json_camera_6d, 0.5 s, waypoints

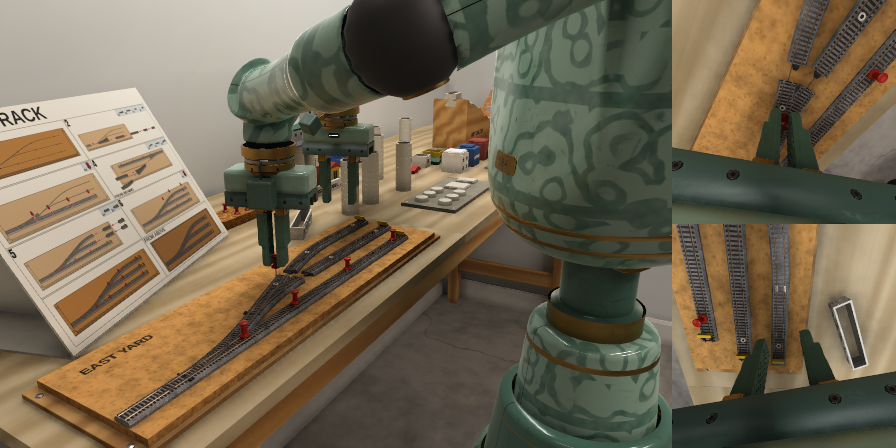R 6 -48 941, 2 95 31, -95 -8 29, 34. L -81 43 741, 2 95 32, 97 5 -23, 9. Base. Camera 318, -3 -95 -31
{"right": {"position": [0.006, -0.048, 0.941], "rotation": [-0.299, 0.304, -0.905, -0.954, -0.075, 0.290], "gripper": 0.034}, "left": {"position": [-0.081, 0.043, 0.741], "rotation": [0.230, -0.312, 0.922, 0.973, 0.051, -0.225], "gripper": 0.009}, "base": [0.000, 0.000, 0.000]}

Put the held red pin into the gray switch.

{"right": {"position": [0.006, -0.048, 0.941], "rotation": [-0.299, 0.304, -0.905, -0.954, -0.075, 0.290], "gripper": 0.034}, "left": {"position": [-0.082, 0.051, 0.743], "rotation": [0.230, -0.312, 0.922, 0.973, 0.051, -0.225], "gripper": 0.000}, "base": [0.000, 0.000, 0.000]}
